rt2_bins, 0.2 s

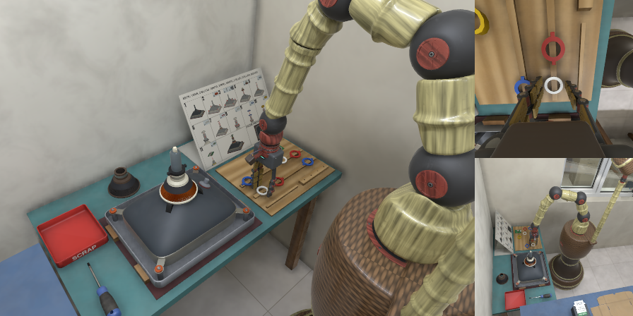R 487 -127 28, 0 0 -100, -98 18 0, 50. Base. Camera 81 609 834, 45 -63 -63, -79 -61 5

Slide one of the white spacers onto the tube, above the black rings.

0 128 128 128 128 128 128 193 128 128 128
